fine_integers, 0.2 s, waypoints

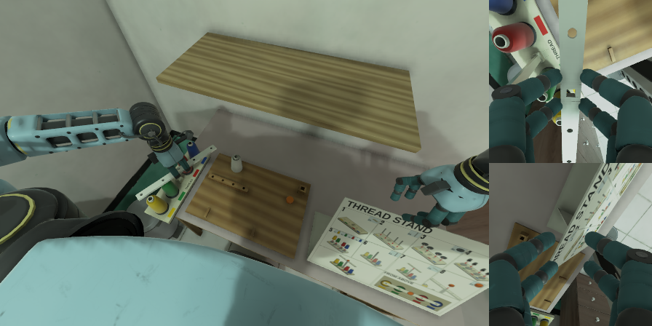R 360 -300 335, 0 -1 -100, -91 -41 0, 29, tips 19 -23 131, 19 23 131, -19 23 131, -19 -23 131. L 333 325 213, 0 -2 -100, -50 -87 1, 16, tips 19 17 130, 19 -16 131, -19 -16 131, -19 16 131. Base. Head 18 58. Camera 118 21 729, 50 16 -85, 31 -95 0
36024,-30026,33459,26317,-17012,55,2945,1858,-2312,13113,1857,2253,13080,-1857,2299,13107,-1857,-2257,13094,33283,32499,21300,30200,-8074,94,1607,1896,1669,12997,1857,-1558,13057,-1857,-1598,13076,-1857,1627,13072,0,0,0,3131,10111

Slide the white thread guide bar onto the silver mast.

36019,-30020,33468,26310,-17006,68,2978,1858,-2290,13097,1857,2289,13088,-1857,2299,13074,-1857,-2228,13069,35495,38753,25363,31240,-2442,-17,111,1896,300,12449,1857,638,12056,-1857,749,11956,-1857,-727,11953,-6,-3,-1,3102,10108
